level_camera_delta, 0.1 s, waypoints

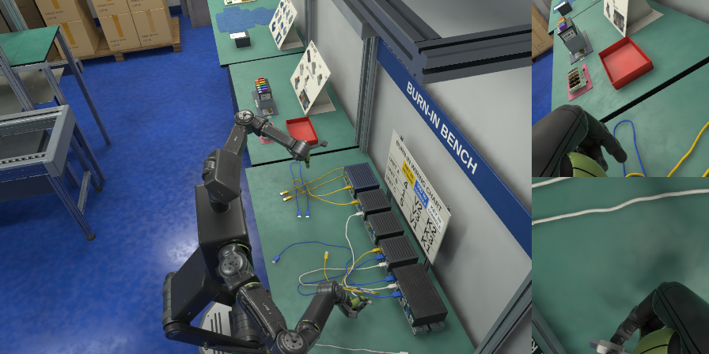R 250 1414 743, 81 36 46, -24 92 -30, 0, tips 16 37 124, 16 56 125, 7 45 63, -11 43 56, -22 42 51. L 84 1326 1412, 16 99 4, 18 1 -98, 11, tips 15 -28 125, 15 -66 125, 6 -43 74, -10 -40 66, -21 -39 60. Base. Camera 1498, -6 70 71, 100 8 0

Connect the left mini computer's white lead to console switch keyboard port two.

R510500498507487497500t502512496i502488495m500500500r500500500l500500499 L500500500500500500499t500501499i500500500m500500500r500500499l500500500 B500500501
